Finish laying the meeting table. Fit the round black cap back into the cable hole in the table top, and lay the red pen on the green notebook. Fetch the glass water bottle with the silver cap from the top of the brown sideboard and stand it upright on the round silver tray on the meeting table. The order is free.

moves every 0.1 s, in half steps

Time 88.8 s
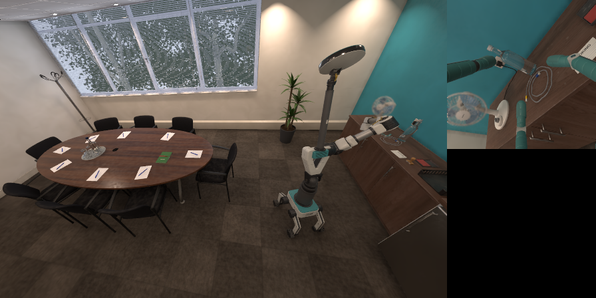C539 R912749583596526509474596497079t500454699i540523699m460523700e809677509

B497479488
B498485491
B499491495
hold
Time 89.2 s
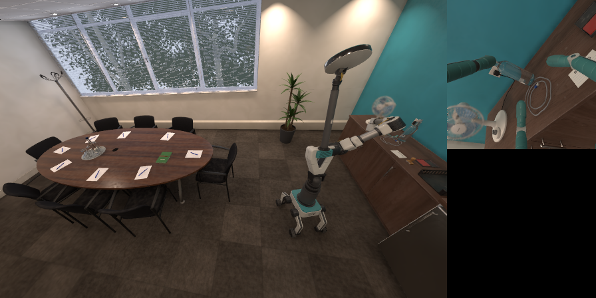C539 R922749577596527506474596498079t500454699i540523699m460523700e816676506

hold
hold
hold
hold
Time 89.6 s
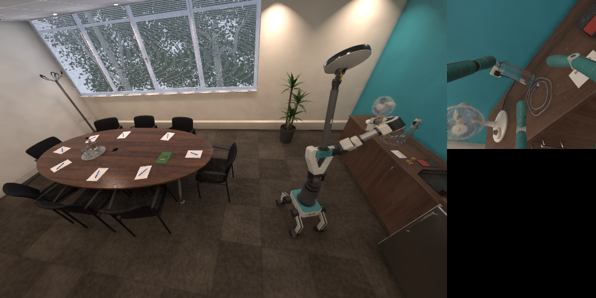C539 R921748577596526506474597498079t500454699i540523699m460523700e816677506

R501500498
B502497500
B505490500
B511479500
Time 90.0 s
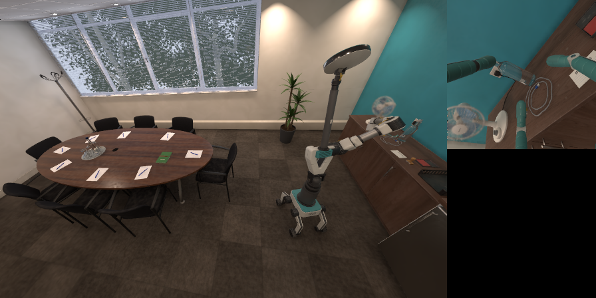C539 R922748577596526506474597498079t500454699i540523699m460523700e818677507

B517467500
B522457500
B526449501
B529444501
